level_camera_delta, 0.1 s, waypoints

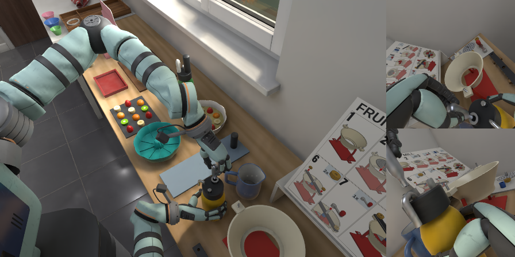R 11 698 325, 65 25 72, 74 0 -67, 60, tips 13 4 104, 17 76 105, 3 78 105. L 16 547 331, 0 100 0, -79 0 61, 11, tips 13 -25 104, 18 -49 106, 4 -49 105. Base. Camera 1594, -6 76 65, 100 7 0

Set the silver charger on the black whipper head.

R500500500500500500485t502542490i499472497m500485499 L499502500500500500489t501491498i499506498m500502499 B500500500
